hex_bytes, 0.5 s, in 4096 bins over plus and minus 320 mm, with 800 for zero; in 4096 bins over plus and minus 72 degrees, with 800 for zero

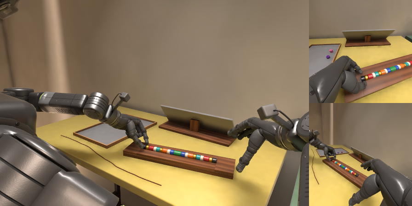R 211 273 534, -46 81 36, 12 -35 93, 96, tips 15 -12 123, 21 106 124, 4 106 125, -13 107 122, -28 104 102. L -39 364 764, 52 82 -24, -39 -2 -92, 15, tips 15 -24 125, 15 -65 126, 6 -43 72, -10 -40 63, -22 -40 57. Base. Camera 407, 0 27 96, 100 0 0

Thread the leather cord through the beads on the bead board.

8008008008008008000008008008008008008008008008008008008008008008008378027408156A1812C627FF7F88008027F0800800800807800800806806807809800800800
